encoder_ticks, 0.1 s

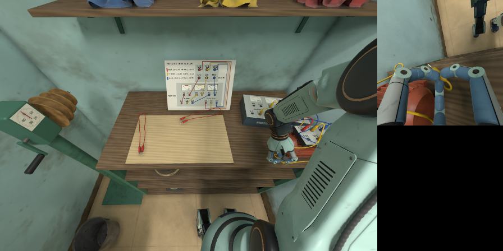R joints 20 19 123 -34 50 -37, 270 -226 948, -36 -36 -86, 63 59 -51, 7, tips 0 -9 129, 11 3 133, -12 5 133. Torso joints 279. Base. Camera 46 210 1521, 60 -1 -80, -1 -100 0
2274,2268,3448,1667,2612,1626,7,0,-9,129,11,3,133,-12,5,133,279,0,0,2048

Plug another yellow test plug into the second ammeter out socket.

2273,2266,3447,1668,2616,1624,0,0,-9,129,2,1,127,-4,3,127,279,0,0,2048
